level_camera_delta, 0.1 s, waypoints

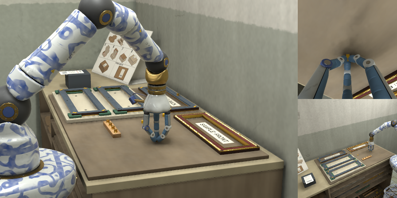R 25 521 1542, 0 100 0, 85 0 52, 3, tips 0 -8 147, 9 6 147, -7 4 147. Base. Camera 554, 0 25 97, 100 0 0

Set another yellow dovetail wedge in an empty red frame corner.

R500475503500500500497t500506497i493495496m505497497 B500500500
